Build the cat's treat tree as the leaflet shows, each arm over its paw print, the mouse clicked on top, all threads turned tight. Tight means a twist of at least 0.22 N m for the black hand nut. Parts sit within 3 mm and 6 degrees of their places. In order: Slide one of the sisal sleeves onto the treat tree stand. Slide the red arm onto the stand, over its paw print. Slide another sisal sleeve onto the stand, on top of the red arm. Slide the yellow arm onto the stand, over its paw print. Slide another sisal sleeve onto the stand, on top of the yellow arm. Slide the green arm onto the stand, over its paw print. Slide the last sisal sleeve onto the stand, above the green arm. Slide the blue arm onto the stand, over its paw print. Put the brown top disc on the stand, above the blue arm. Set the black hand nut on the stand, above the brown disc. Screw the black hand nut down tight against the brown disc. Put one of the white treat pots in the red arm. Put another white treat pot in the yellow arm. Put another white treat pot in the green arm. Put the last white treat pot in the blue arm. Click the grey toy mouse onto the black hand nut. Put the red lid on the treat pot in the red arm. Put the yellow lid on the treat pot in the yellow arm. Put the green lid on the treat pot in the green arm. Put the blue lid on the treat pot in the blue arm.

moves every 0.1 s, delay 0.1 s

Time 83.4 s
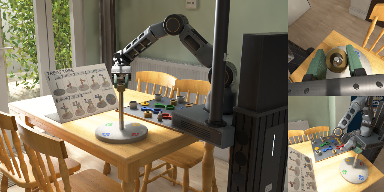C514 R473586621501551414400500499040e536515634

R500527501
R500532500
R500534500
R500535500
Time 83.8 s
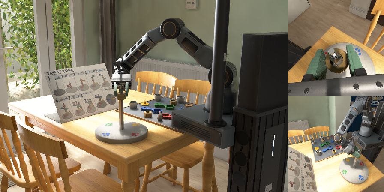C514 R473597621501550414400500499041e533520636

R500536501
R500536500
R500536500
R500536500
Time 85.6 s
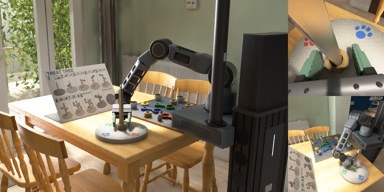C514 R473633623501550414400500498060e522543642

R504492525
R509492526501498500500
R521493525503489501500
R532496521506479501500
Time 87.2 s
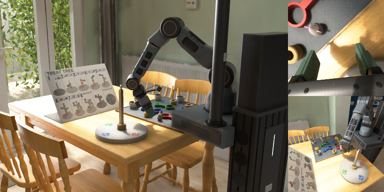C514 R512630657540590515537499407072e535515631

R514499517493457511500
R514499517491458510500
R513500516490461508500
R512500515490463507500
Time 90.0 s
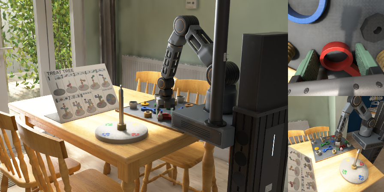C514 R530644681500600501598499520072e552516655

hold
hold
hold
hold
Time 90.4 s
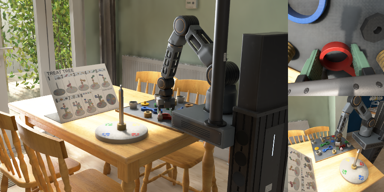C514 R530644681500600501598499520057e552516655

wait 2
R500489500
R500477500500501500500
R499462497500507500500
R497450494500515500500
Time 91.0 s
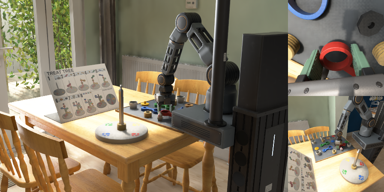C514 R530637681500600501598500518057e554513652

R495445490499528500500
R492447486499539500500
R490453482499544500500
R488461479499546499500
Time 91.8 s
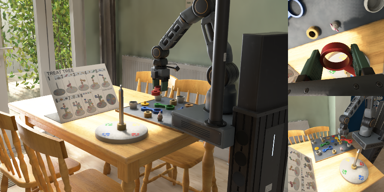C514 R521599664501600501552500414057e569494625

R478484464499548501500
R478485463500548501500
R478486462500548500500
R478486463499548500500
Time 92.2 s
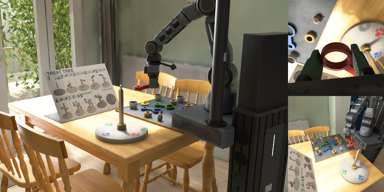C514 R510591646502600501472501404057e572492617

R478486463499548501500
R477486462499547501500
R475485458499547500500
R473484455499543500500
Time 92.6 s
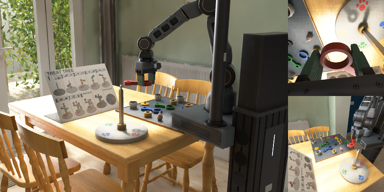C514 R500584629501600500415501447057e571492613

R473484454500533500500
R475486457500521500500
R481494467499511501500
R487501479499504501500
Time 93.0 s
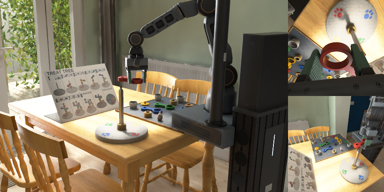C514 R490579611501600500402501479057e566493609

R493502490
R498501497
hold
hold
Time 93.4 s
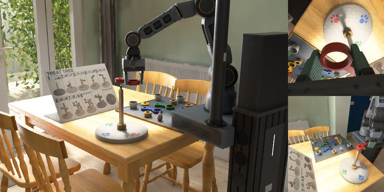C514 R488580609501600500402501480057e565493609

R500504499502504500500
R500509498503507500500
R500514498502505500500
R500517499
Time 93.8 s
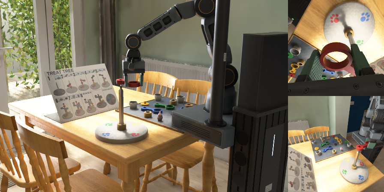C514 R488584608501600503401501487057e563494608

R500516500
R500515500
R500513500
R500512500
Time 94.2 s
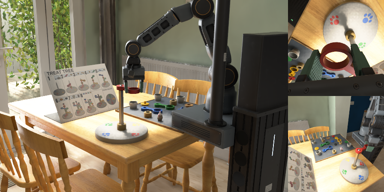C514 R488590608501600503401501487057e560495608

R500513500
R500516500
R500522500
R500529500
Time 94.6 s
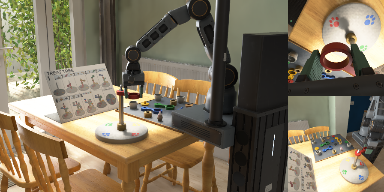C514 R488598608501600502401501487057e555497608

R500533501
R500534501
R500533500
R500533500
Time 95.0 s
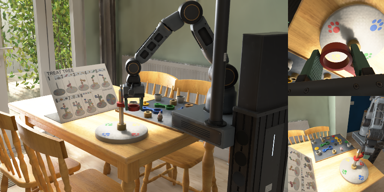C514 R488613608501600502401501487057e546502608

R500533500
R500532500
R500527500
R500520501
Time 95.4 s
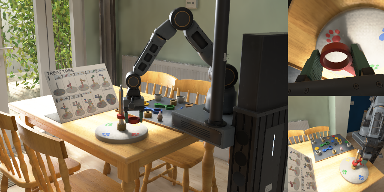C514 R488627608501600502401501487057e537508608

R500514501
R500509500500500500516
R500504500
hold
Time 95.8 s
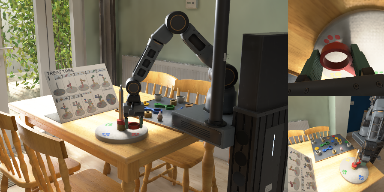C514 R488632608501600502401501487057e535511608

hold
hold
hold
hold
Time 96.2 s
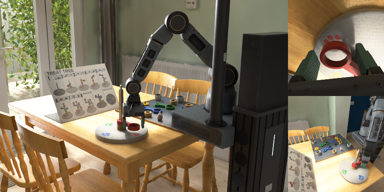C514 R488632608501600502401501487073e535511608

hold
R500492500
R501483502
R505478509
R510479518498501500500
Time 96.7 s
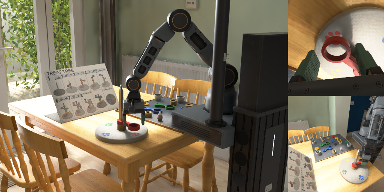C514 R489626610501600502401501487073e539507609

R518486531492501499500
R524494541486502498488
R526501546479502498500
R525503547474502498500
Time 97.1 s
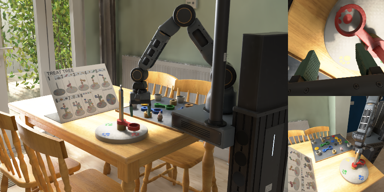C514 R499622626503598481401501490072e545504622

R521504549472503498500
R517504549471503498500
R512503551471503498500
R507502553472503499500
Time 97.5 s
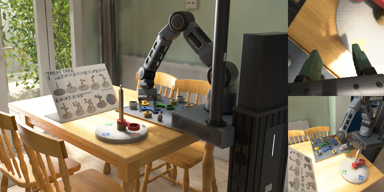C514 R506623648503580440400500495061e544515646

R503503554473502499500
R499503554475502499500
R498505550482502499500
R498507544489501499500
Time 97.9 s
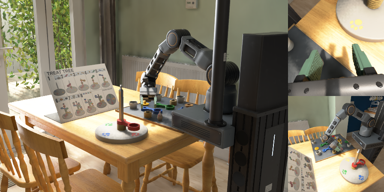C514 R507624672501553415400500499061e544539666

R498510531495500499500
R498511518
R499506507
R499502501
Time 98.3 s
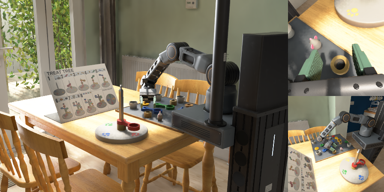C514 R506628682501549413400500499061e544551671

hold
hold
R499509500
R499518500500500501500
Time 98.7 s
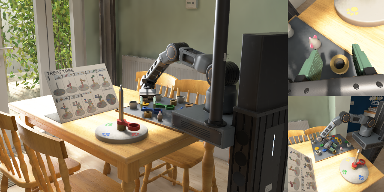C514 R506629682501549413400500499061e544552671

R500521500
R500518500
R500511500
R500504500
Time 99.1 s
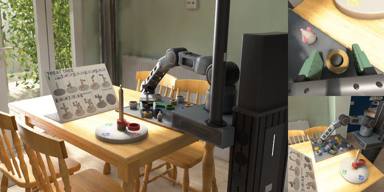C514 R506637682501549413400500499061e543558672

hold
R500500500500500500473
hold
hold
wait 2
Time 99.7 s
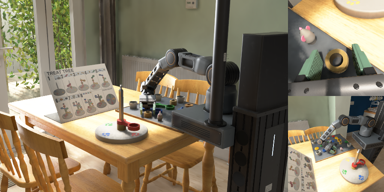C514 R506637682501549413400499499051e543558672

hold
hold
hold
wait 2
R500490499500500500490
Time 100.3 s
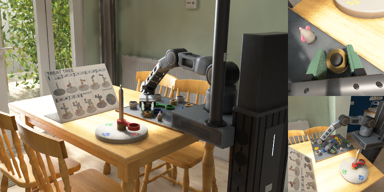C514 R506637682501549413400499499040e543558672

R498478496
R492466486
R486457476
R482454469
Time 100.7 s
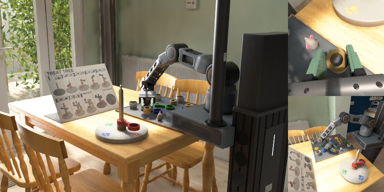C514 R503626677500549413400499499040e543544668

R479454464
R478455461
R478456461
R477456460
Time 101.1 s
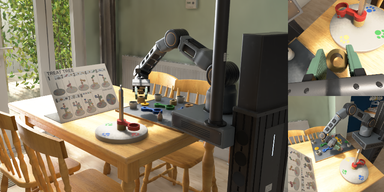C514 R494606661501550413400500499040e541527656

R476457460
R476457460
R477457460
R477457460
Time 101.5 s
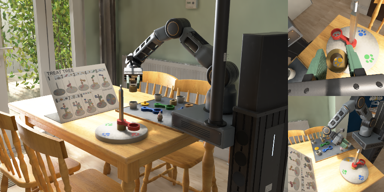C514 R484587643501550413400500499040e541515643

R477459461
R479468464
R483481470
R488497481
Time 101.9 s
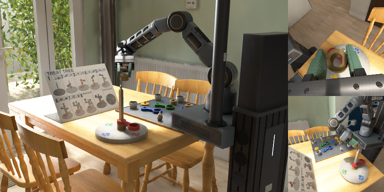C514 R475572629501550413400500499040e542511635

R494508491
R498508497
hold
hold
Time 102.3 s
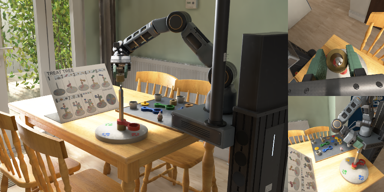C514 R472573623501549413400500499040e540511633

hold
R502505498
R503511495
R502515496
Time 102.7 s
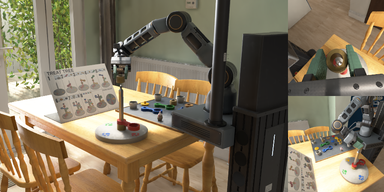C514 R473575622501549413400500499040e540511633

R501517499501500500500
R500517500
R500515500
R500513500
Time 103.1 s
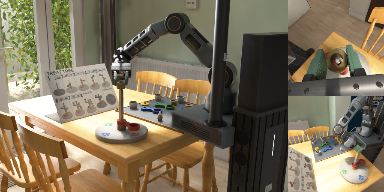C514 R473583621501550413400500499040e538513633

R500513501
R500516500
R500520500
R500526500
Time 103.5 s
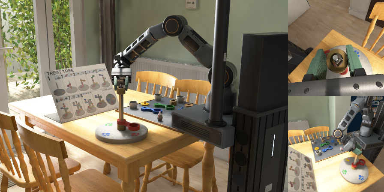C514 R473589621501550413400500499040e536515634

R500532500
R500535501
R500535500
R500534500
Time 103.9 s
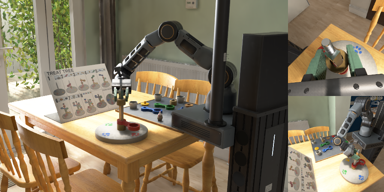C514 R473605622501550413400500499042e530524637

R500533500
R500529501
R500523500
R500516500
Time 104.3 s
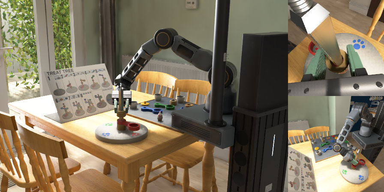C514 R473618622501550413400500499043e526532639

R500510500500500500518
R500505500
hold
hold
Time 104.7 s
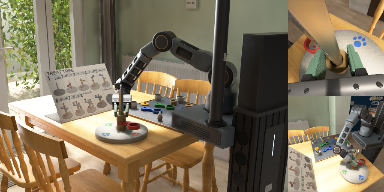C514 R473621621501550413400500499043e525534640

hold
hold
hold
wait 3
R501496510
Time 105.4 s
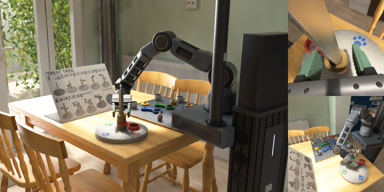C514 R473621621501550413400500499061e525534640

R501493519
R504493525
R510494527
R524497529503501500500
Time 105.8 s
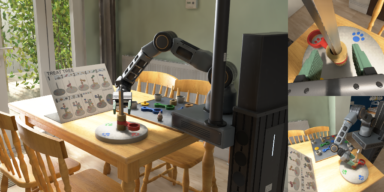C514 R474618630501550413400500499061e528534645

R539501531506503500500
R548504531510505499500
R552507531515506499512
R553508531519507498500
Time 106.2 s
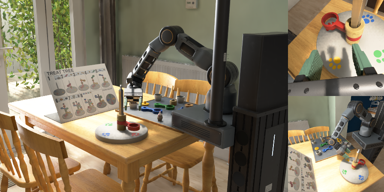C514 R492619644496560420400500505061e539523650

R554509531522508497500
R554509531523508497500
R555508531523509496500
R555508532522509495500
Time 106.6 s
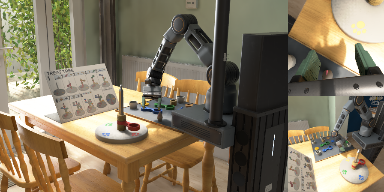C514 R516623658490582444402499517073e554510650

R555508532522509494500
R555507532522509492500
R556506532522509492500
R556506532520508492500
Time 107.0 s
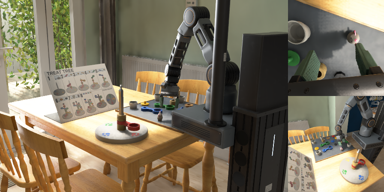C514 R540626672492596475405500531073e567503648

R555506531517507493500
R552507528512505495500
R547508525508503496500
R533510518
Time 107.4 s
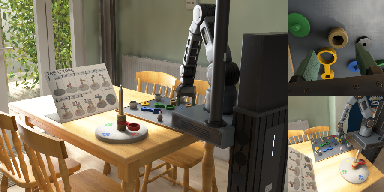C514 R564629684498600497408500540073e577503651

R519510510
R509507505
hold
hold
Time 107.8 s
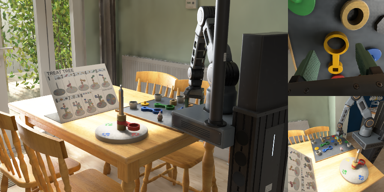C514 R571632689500600499408500540073e579505655

hold
R500507500
R500514500
R500518501
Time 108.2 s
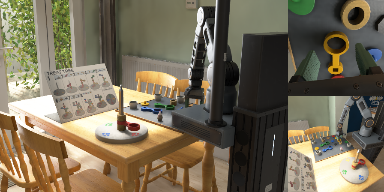C514 R571634689500600499408500540073e578507657

R500520500
R500519500
R500514500
R500507500
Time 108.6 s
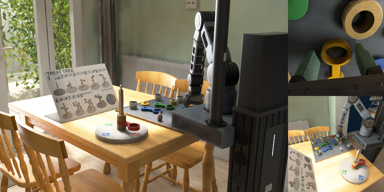C514 R571643689500600499408500540073e577513663

hold
hold
R500500500500500500473
hold
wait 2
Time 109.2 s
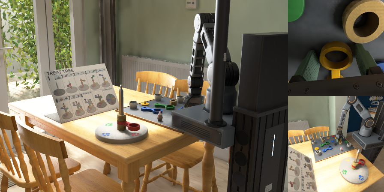C514 R571644689500600499408500540072e577513664

hold
hold
hold
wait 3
R500490499
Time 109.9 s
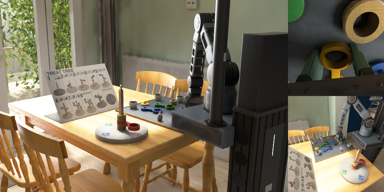C514 R571644689500600499408500540056e577513664

R499477499500499500500
R495463497501494500500
R489453494500487500500
R481449489500476499500
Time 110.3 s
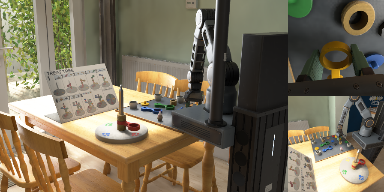C514 R570634688500600500407500537056e578506656

R474451484499465499500
R469459481499458500500
R466469480499455500500
R464475479499454500500
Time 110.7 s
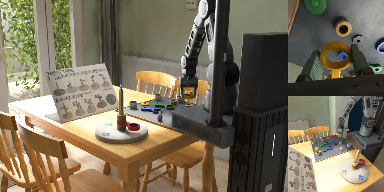C514 R558612681501600500402501480056e578494632

R462479477499453500500
R462481477499453500500
R461481478499453500500
R460481478499453501500
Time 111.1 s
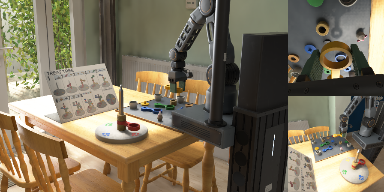C514 R541602671502600500439501421056e577492623

R460482477499453501500
R461482477500453500500
R461482477500453500500
R460482477499453500500
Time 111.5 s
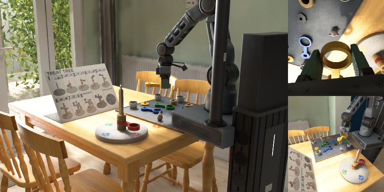C514 R524594661502600501507501400056e575491619

R459481477499454500500
R456480475499456500500
R453478472499460501500
R454480473499471501500
